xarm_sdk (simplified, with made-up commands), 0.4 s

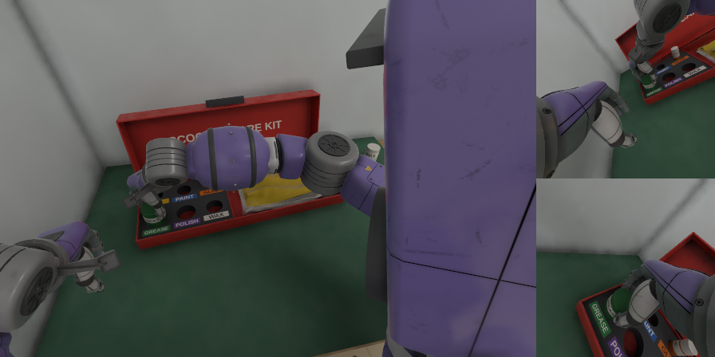R 663 160 66, 6 2 -100, 97 24 6, 43, tips 15 14 124, 23 72 125, 6 72 125, -10 43 56. L 509 285 142, 9 -2 -100, -98 17 -9, 43, tips 14 -17 124, 21 -76 125, 4 -76 125, -13 -77 122. Base. Camera 163 197 550, 58 -45 -68, -61 -79 0
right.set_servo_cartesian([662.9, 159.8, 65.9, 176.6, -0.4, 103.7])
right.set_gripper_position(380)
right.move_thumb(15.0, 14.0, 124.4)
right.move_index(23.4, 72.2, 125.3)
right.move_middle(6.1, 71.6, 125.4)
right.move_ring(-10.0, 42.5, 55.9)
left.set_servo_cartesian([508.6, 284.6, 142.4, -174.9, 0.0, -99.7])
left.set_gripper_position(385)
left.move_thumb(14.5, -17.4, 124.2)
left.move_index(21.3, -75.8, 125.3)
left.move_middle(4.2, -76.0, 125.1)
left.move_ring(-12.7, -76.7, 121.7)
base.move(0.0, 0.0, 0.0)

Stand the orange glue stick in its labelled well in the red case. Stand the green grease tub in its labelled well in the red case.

right.set_servo_cartesian([663.0, 159.8, 55.7, 176.6, -0.4, 103.7])
right.set_gripper_position(251)
right.move_thumb(16.1, 32.9, 121.6)
right.move_index(22.4, 62.8, 123.5)
right.move_middle(5.6, 61.0, 122.4)
right.move_ring(-10.0, 42.6, 55.8)
left.set_servo_cartesian([508.5, 284.5, 142.5, -174.9, 0.0, -99.7])
left.move_thumb(14.6, -17.4, 124.2)
left.move_index(21.3, -75.9, 125.2)
left.move_ring(-12.6, -76.8, 121.6)
